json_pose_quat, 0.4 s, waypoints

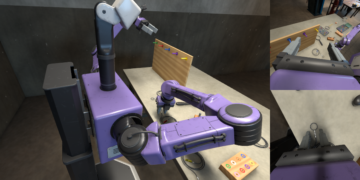R 371 24 16, 10 29 -95, 95 -33 0, 30. L 461 358 413, 57 -68 -45, -76 -65 2, 94. Base. Camera -64 -488 549, 37 77 -52, 91 -41 4
{"right": {"position": [0.371, 0.024, 0.016], "rotation": [0.091, -0.804, -0.574, -0.128], "gripper": 0.030}, "left": {"position": [0.461, 0.358, 0.413], "rotation": [0.226, 0.775, -0.353, 0.473], "gripper": 0.094}, "base": [0.000, 0.000, 0.000]}

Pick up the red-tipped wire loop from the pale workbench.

{"right": {"position": [0.371, 0.024, 0.015], "gripper": 0.000}}
